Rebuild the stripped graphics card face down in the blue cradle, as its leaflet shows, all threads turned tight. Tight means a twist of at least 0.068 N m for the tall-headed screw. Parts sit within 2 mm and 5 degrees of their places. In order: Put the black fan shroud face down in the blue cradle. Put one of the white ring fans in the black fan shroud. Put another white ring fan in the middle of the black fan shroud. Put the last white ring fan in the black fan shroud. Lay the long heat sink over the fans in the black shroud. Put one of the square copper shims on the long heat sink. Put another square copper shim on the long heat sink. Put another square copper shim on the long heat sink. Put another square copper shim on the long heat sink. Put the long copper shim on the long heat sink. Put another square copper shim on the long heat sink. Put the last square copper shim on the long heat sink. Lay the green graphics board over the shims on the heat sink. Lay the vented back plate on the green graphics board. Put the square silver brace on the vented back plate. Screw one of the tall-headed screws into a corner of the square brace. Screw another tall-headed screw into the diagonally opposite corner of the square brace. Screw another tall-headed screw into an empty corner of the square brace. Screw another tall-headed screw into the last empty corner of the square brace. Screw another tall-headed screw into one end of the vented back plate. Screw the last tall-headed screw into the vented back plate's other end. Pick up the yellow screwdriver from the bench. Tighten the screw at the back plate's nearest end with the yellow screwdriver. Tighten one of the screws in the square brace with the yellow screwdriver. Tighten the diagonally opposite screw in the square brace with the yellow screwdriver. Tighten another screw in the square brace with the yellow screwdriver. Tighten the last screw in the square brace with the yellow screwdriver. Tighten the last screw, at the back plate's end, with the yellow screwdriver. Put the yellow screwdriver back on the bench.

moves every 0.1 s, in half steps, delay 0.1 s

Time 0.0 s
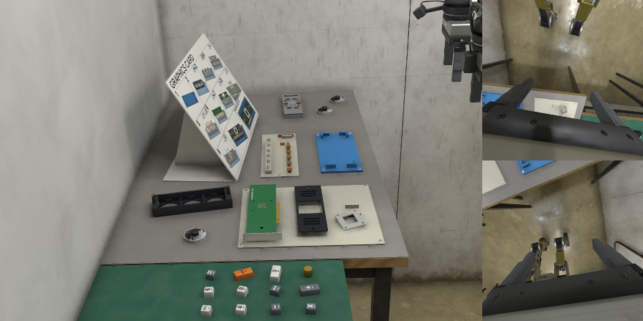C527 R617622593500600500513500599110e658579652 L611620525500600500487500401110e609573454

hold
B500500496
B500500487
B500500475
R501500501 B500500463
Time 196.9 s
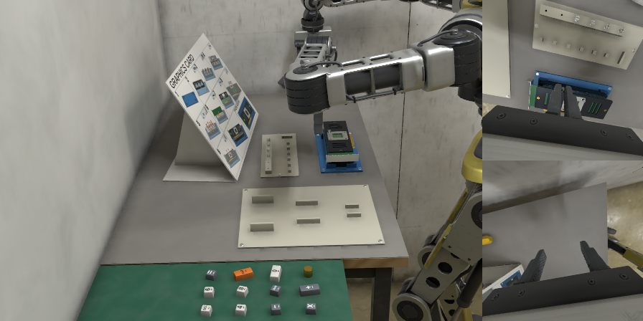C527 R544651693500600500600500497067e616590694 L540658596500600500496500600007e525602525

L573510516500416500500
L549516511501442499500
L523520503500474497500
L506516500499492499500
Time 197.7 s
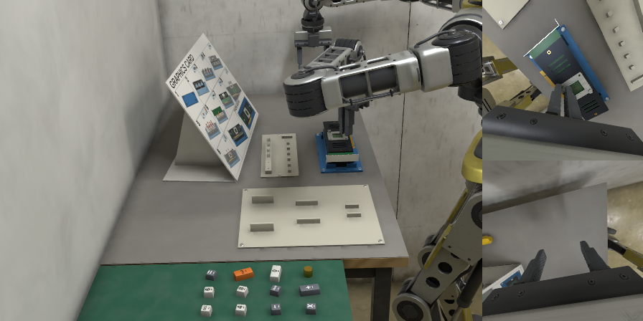C527 R544651693500600500600500497067e616590694 L556662599500600500438501579007e526607533

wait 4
L501506501
L501510501e500496503
L501512501
L501512501
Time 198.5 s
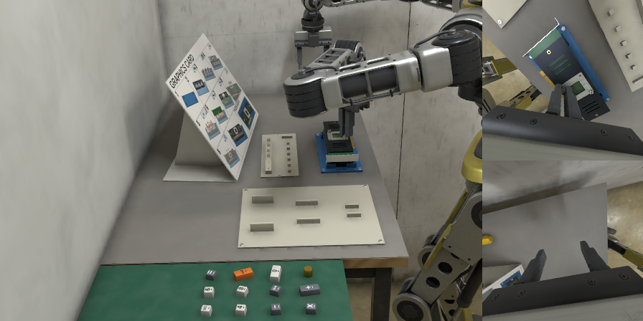C527 R544651693500600500600500497067e616590694 L556663599501600499438501579007e526607534

hold
L500502500
hold
hold
L500500500500546500500
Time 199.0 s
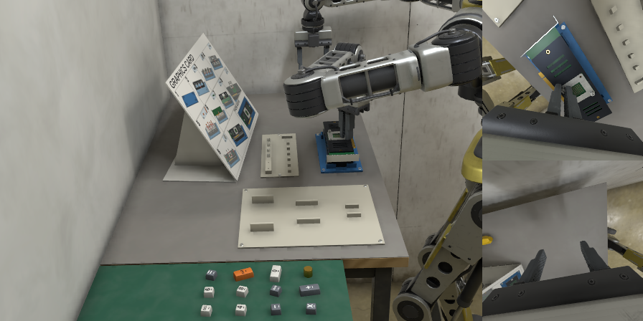C527 R544651693500600500600500497067e616590694 L556665599500600500438501579007e526608534

L500500500500592500500
L500500500500608500500
L500500500500608500500
L499500499500608500500
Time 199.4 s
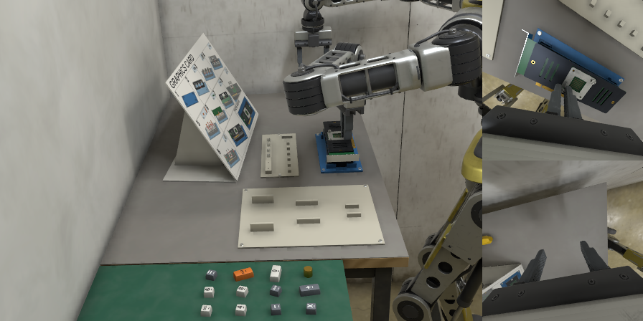C527 R544651693500600500600500497067e616590694 L556665599500600499488501599007e525606534

L499500499500610500500e497482500
L499500499500610500500
L500500500500610500500
L500500500500610500500
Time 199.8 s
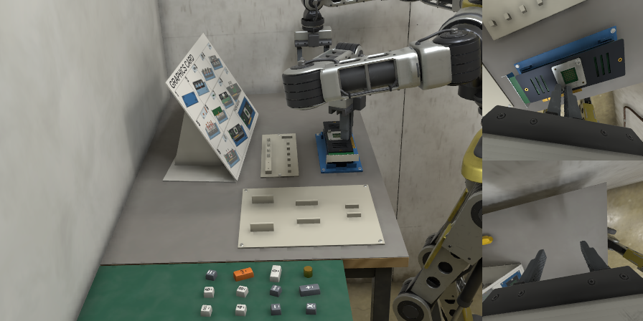C527 R544651693500600500600500497067e616590694 L556665599500600499557500583007e525603534

L500500500500610500500
L500500500500610500500
L500500500499610499500e497486500
L500500500499608499500
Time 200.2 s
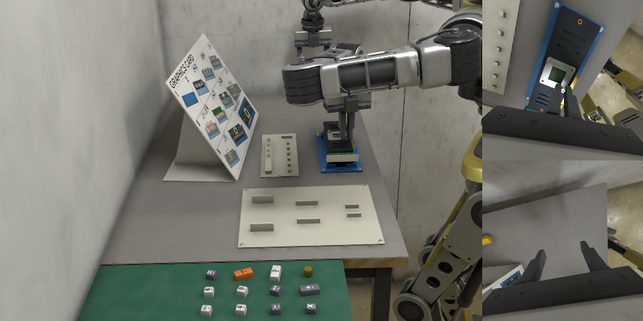C527 R544651693500600500600500497067e616590694 L556665599500600500600500504007e525601535

L500500500500608500500
L500500500501610499500
L499500501499610499500e497484500
L499500501500610500500
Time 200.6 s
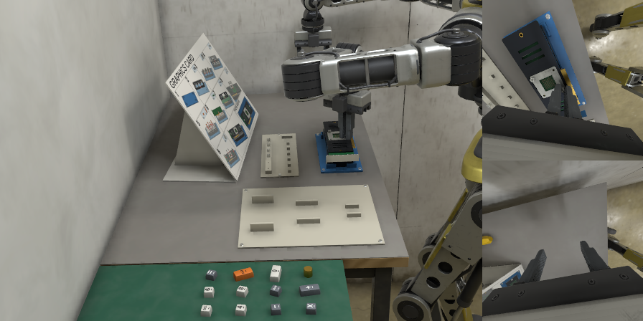C527 R544651693500600500600500497067e616590694 L556665599500600500571500429007e524599535

L499500501500610500500
L500500500500610500500
L500500500500610500500
L500500500500610500500
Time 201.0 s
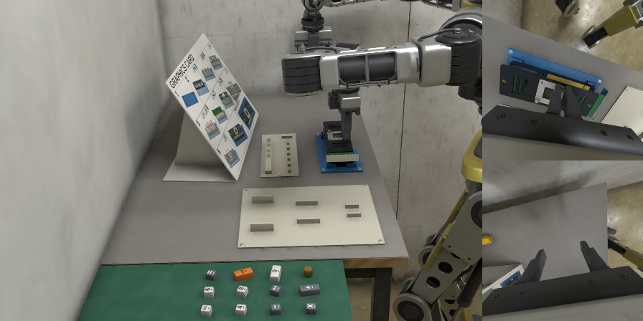C527 R544651693500600500600500497067e616590694 L556665599500600500495500400007e524597535

L500500500499608499500
L500500500499608499500e500488506
L500500500500610500500
L500500500500610500500
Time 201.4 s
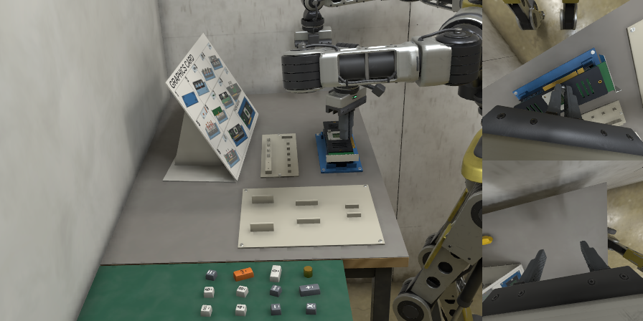C527 R544651693500600500600500497067e616590694 L556665599501600500424500435007e524595536

L500500500500602500500
L500500500500564500500
L500500500500524500500
hold
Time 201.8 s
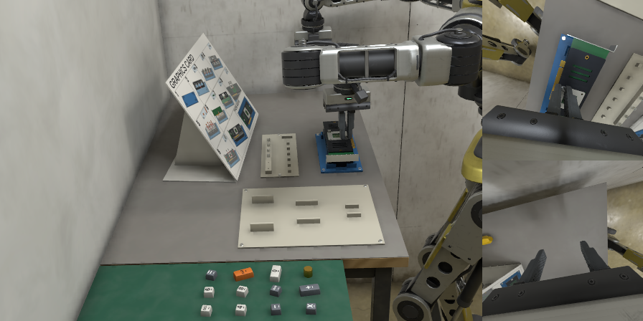C527 R544651693500600500600500497067e616590694 L556665599501600499400500498007e524594536

hold
L501500499500500500510
L501500499500492500505
L501500499500454500500e499498499
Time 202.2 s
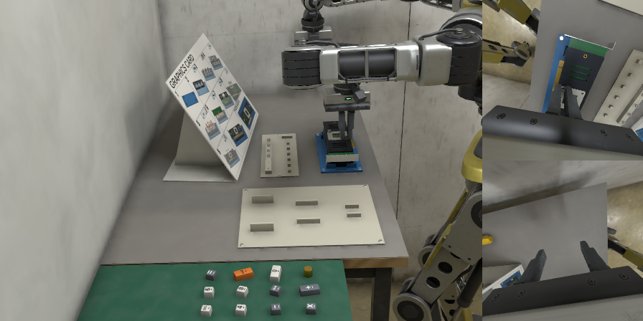C527 R544651693500600500600500497067e616590694 L556665599500600499400500500017e524594536

L500500500500414500500
L500500500500394500500
L500500500500390500500
L500500500500390500500
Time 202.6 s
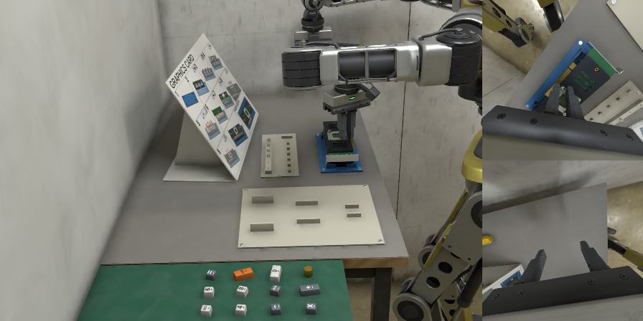C527 R544651693500600500600500497067e616590694 L556665599500600500409500458012e524594536

L500500500500390500500e501504501
L499500499500392500500
L500500500500392500500
L500500500500390500500
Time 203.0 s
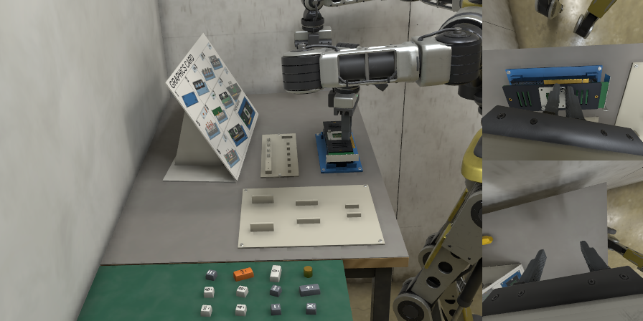C527 R544651693500600500600500497067e616590694 L556665599501600500470500405012e524596535

L500500500499390501500
L500500500499390501500e499504499
L500500500500392500500
L500500500500392500500
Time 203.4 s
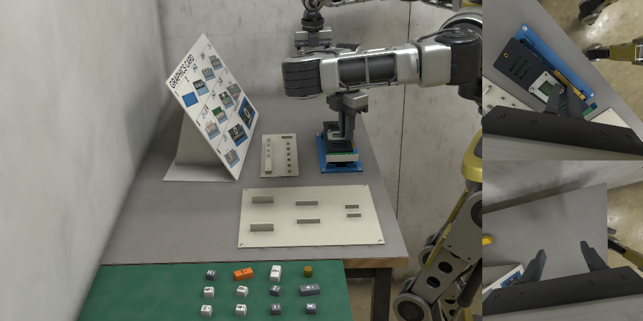C527 R544651693500600500600500497067e616590694 L556665599500600499558499419012e524598535

L500500500500390500500
L500500500501390501500
L500500500501390501500e501508499
L500500500500390500500
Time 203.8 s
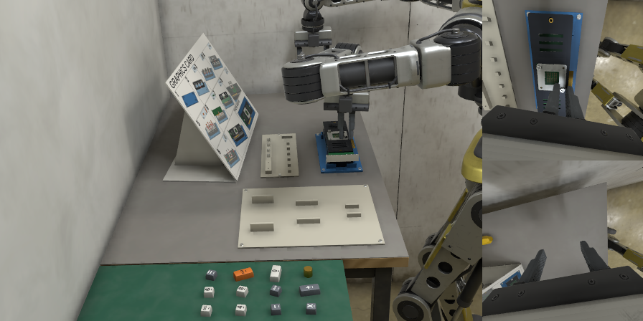C527 R544651693500600500600500497067e616590694 L556665599500600499597499477012e525601534

L500500500500392500500
L500500500500392500500
L500500500500390500500e501506501
L500500500500390500500
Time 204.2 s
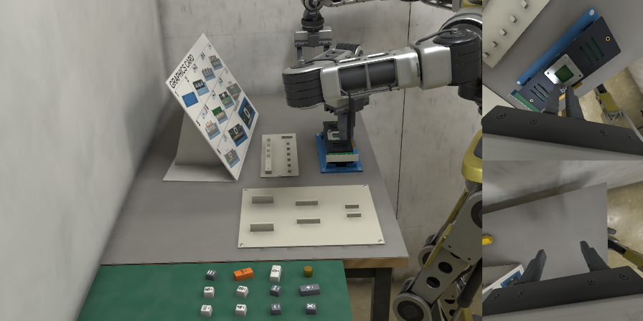C527 R544651693500600500600500497067e616590694 L556665599500600500583500556012e525603534

L500500500500392500500
L500500500500392500500
L500500500500390500500
L501500501500390500500
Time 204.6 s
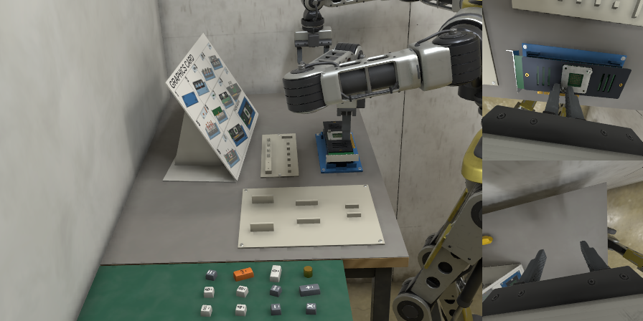C527 R544651693500600500600500497067e616590694 L556665599500600500505500600012e525605534

L500500500499398499500e503508503
L500500500500436500500
hold
hold
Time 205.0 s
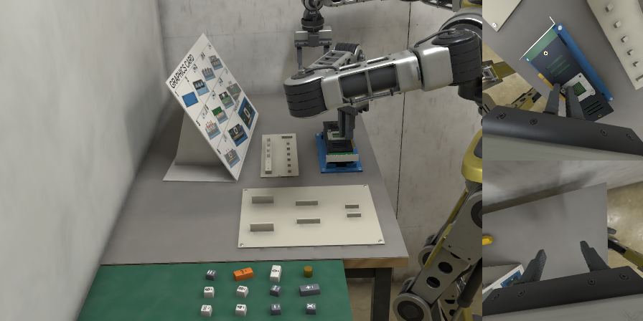C527 R544651693500600500600500497067e616590694 L556665599500600500441500580012e526608533

hold
L500500500500546500487
L500500500500592500500
L500500500500608500500
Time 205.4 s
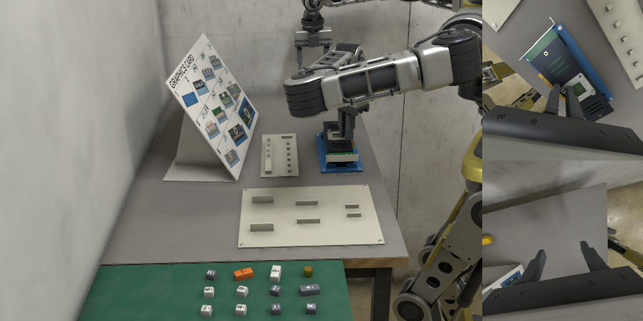C527 R544651693500600500600500497067e616590694 L556665599500600500451500587011e526607533

L500500500500608500500
L500500500500608500500e497482503
L500500500500610500500
L500500500500610500500
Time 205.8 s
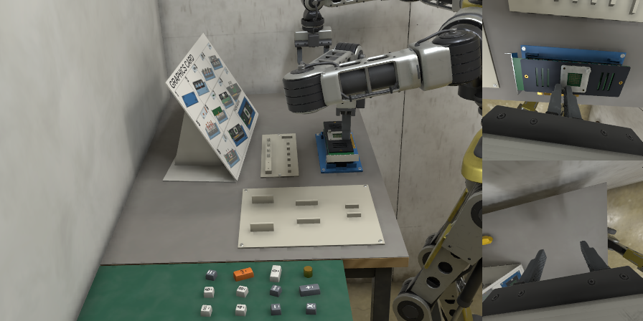C527 R544651693500600500600500497067e616590694 L556665599500600500520500598007e525604534

L500500500500608500500
L500500500500608500500
L500500500500610500500
L500500500500610500500e498482504
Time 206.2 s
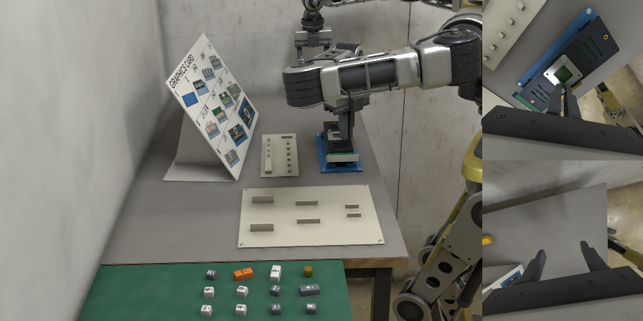C527 R544651693500600500600500497067e616590694 L556665599500600500590500543007e525602534

L500500500500610500500
L500500500500608500500
L500500500500608500500
L500500500500610500500
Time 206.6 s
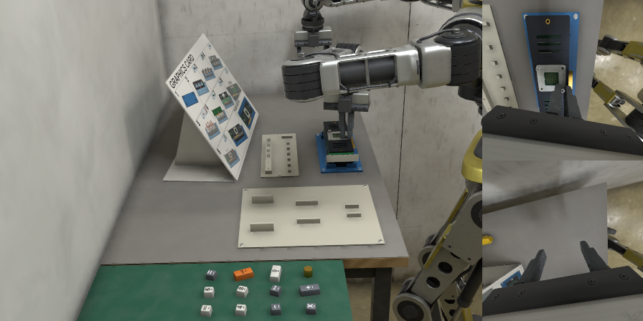C527 R544651693500600500600500497067e616590694 L556665599500600500593500463007e525599535

L500500500500610500500
L500500500500608500500
L500500500500608500500e500484506
L500500500500610500500
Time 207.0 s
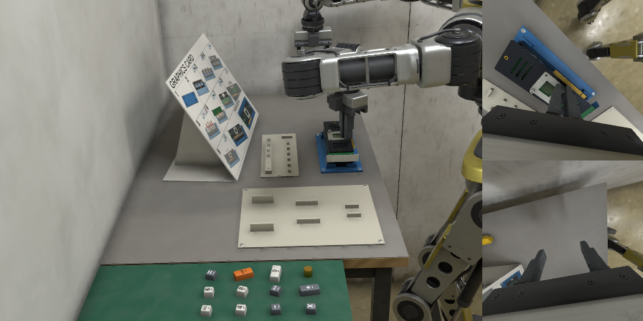C527 R544651693500600500600500497067e616590694 L556665599500600500536500407007e524598535

L500500500500610500500
L500500500500608500500
L500500500500608500500
L500500500500610500500
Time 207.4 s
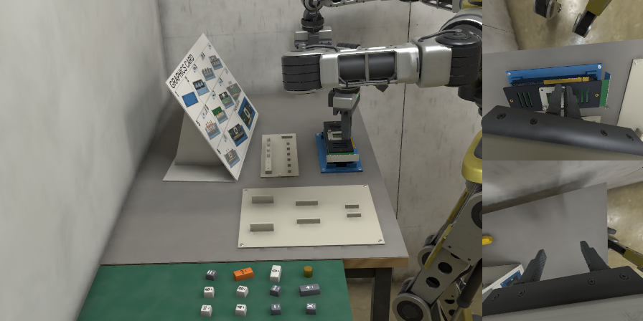C527 R544651693500600500600500497067e616590694 L556665599500600500466500406007e524595535

L500500500500610500500e500488506
L500500500500610500500
L500500500500602500500
L500500500500562500500
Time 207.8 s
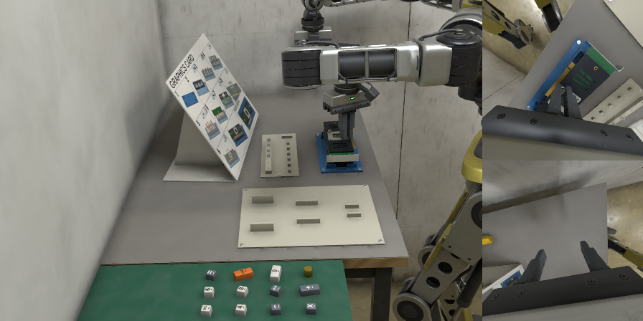C527 R544651693500600500600500497067e616590694 L556665599500600500404500471007e524593536

L500500500500522500500
hold
hold
L500500500500500500510
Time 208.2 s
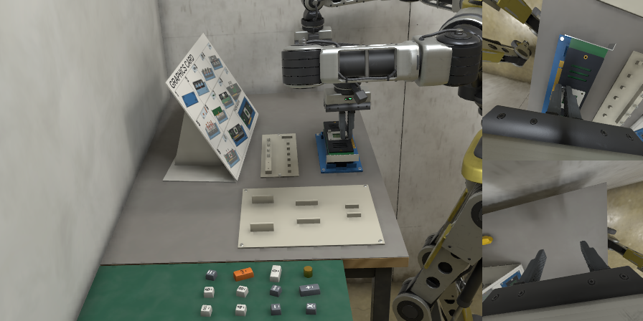C527 R544651693500600500600500497067e616590694 L556665599500600500400500499007e524593536

L500500500500500500506
hold
hold
L500500500500492500500
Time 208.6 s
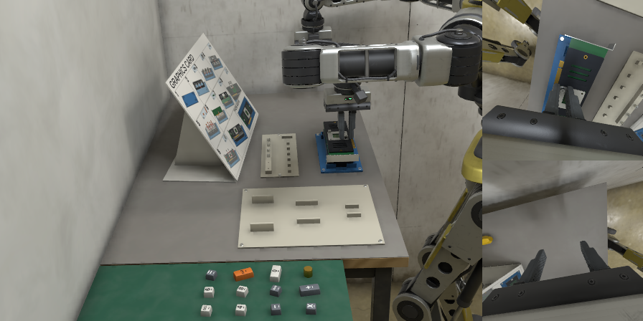C527 R544651693500600500600500497067e616590694 L556665599500600500400500499013e524593536

L500500500500454500500
L500500500500414500500
L500500500500394500500e500502500
L500500500500390500500
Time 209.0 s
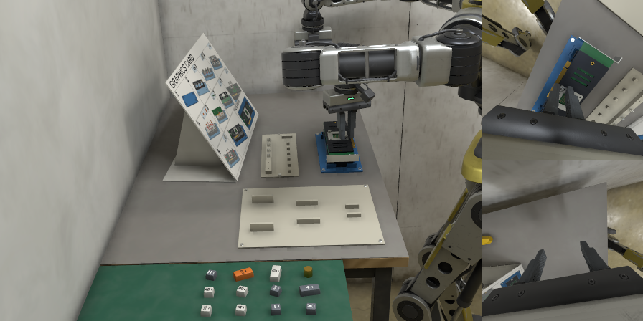C527 R544651693500600500600500497067e616590694 L556665599500600500406500466013e524594536

L500500500500392500500
L500500500500392500500
L500500500500390500500
L500500500500390500500
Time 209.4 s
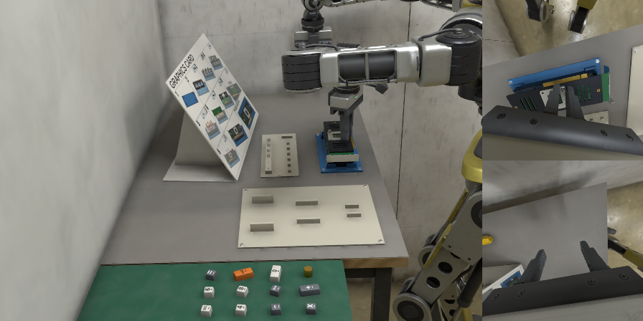C527 R544651693500600500600500497067e616590694 L556665599500600500460500408013e524596536

L500500500500392500500e500502500
L500500500500392500500
L500500500500390500500
L500500500500390500500
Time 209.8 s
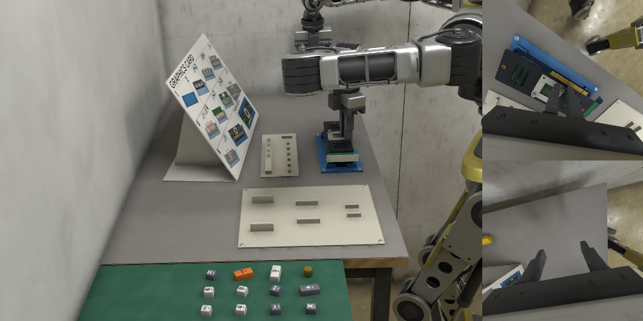C527 R544651693500600500600500497067e616590694 L556665599500600500540500408013e524597535

L500500500500390500500
L500500500500392500500
L500500500500392500500
L500500500500390500500e501504501
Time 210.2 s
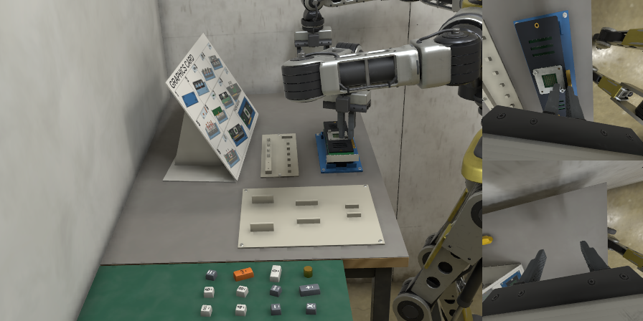C527 R544651693500600500600500497067e616590694 L556665599500600500595499468013e525600535

L500500500500390500500
L500500500500392500500
L500502500499392501500
L500500500499390501500
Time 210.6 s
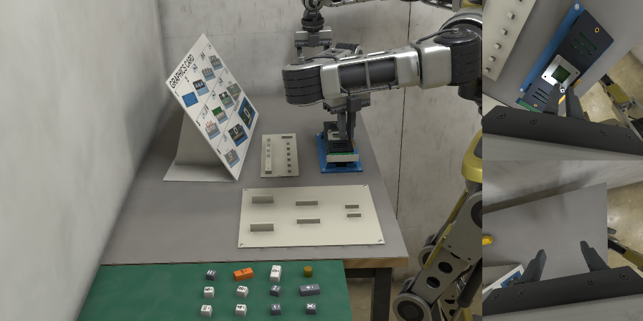C527 R544651693500600500600500497067e616590694 L556665599501600500592500538013e525602534

L500500500500390500500
L500500500500392500500
L500500500500392500500e501504501
L501500501500390500500
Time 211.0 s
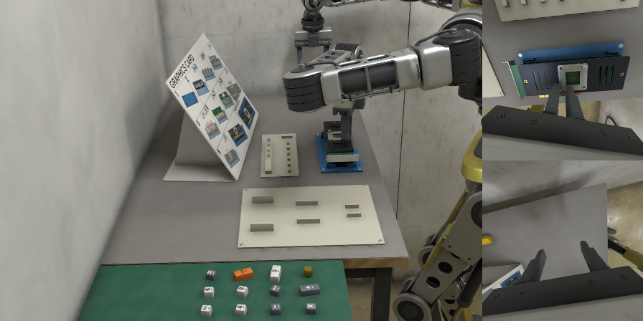C527 R544651693500600500600500497067e616590694 L556665599501600499525500597013e525605534

L500500500500390500500
L500500500500398500500
L500500500499438501500
L500500500500478500500
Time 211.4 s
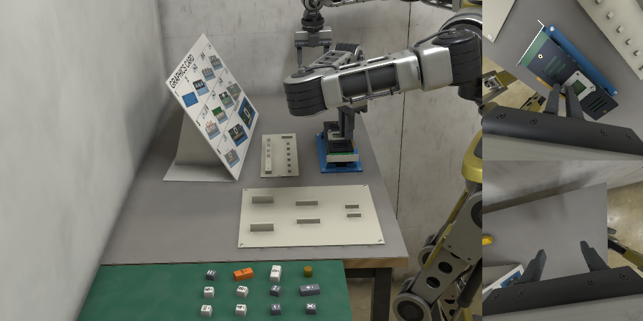C527 R544651693500600500600500497067e616590694 L556665599501600500447500585013e526607533

hold
hold
L500500500500546500487
L500500500500592500500
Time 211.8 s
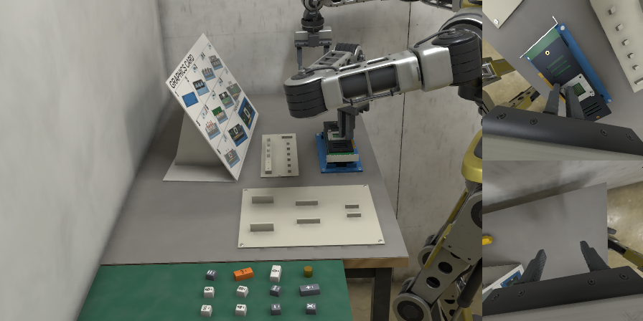C527 R544651693500600500600500497067e616590694 L556665599500600500439500579013e526608533

L500500500500608500500
L500500500500610500500e498482507
L500500500500610500500
L500500500500610500500
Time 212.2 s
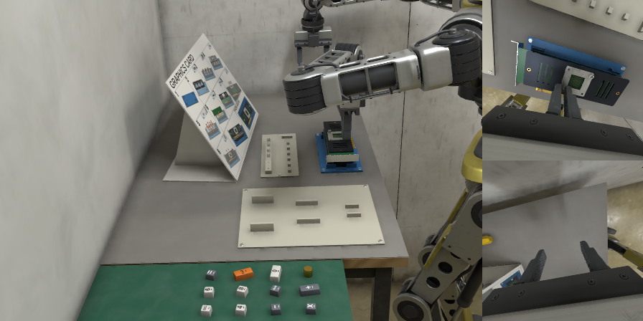C527 R544651693500600500600500497067e616590694 L556665599501600500510500600007e525605534

L500500500500608500500
L500500500500608500500
L500500500500610500500
L500500500500610500500e498484504
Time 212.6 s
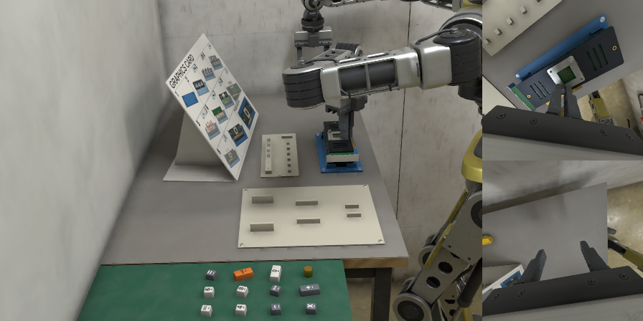C527 R544651693500600500600500497067e616590694 L556665599500600499573500569007e525603534

L500500500500608500500
L500500500500608500500
L500500500500610500500
L500500500500610500500
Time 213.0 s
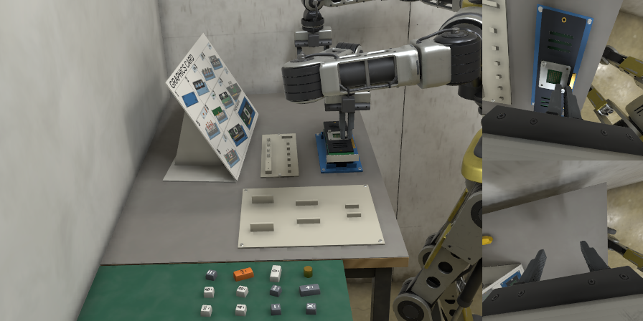C527 R544651693500600500600500497067e616590694 L556665599500600499599500483007e525600535

L500500500500610500500
L500500500499608499500e497484500
L500500500499608499500
L500500500500610500500
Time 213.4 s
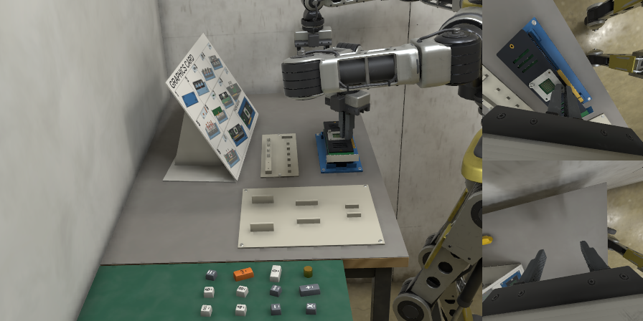C527 R544651693500600500600500497067e616590694 L556665599500600500554500416007e524598535

L500500500500610500500
L500500500500608500500
L500500500500608500500
L500500500500610500500e500488503
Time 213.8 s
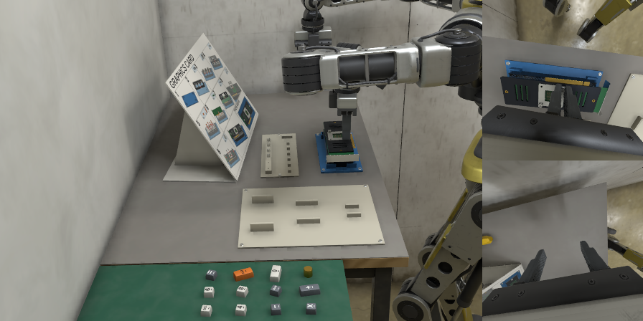C527 R544651693500600500600500497067e616590694 L556665599500600500476500403007e524596536

L500500500499610499500
L500500500499608499500
L500500500500608500500
L500500500500602500500
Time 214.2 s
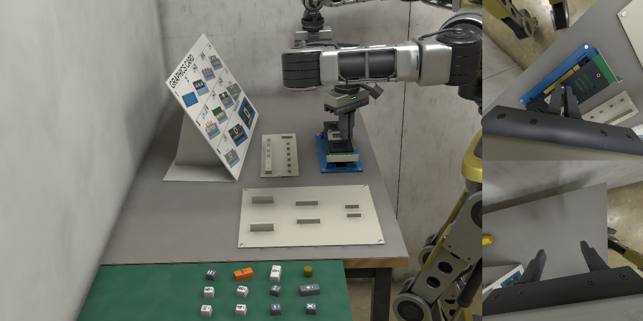C527 R544651693500600500600500497067e616590694 L556665599500600500418500443007e524594536

L500500500500564500500e499492501
L500500500500522500500
L500500500500504500500
hold
